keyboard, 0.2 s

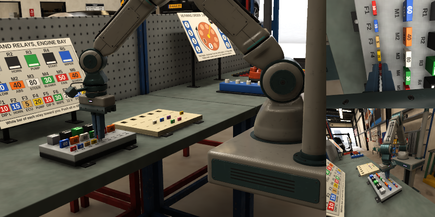R -204 335 1173, 1 100 0, -79 1 61, 4. Base. Camera 1247, -1 22 98, 100 4 0

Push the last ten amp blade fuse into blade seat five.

> d1 f6 s1 x2
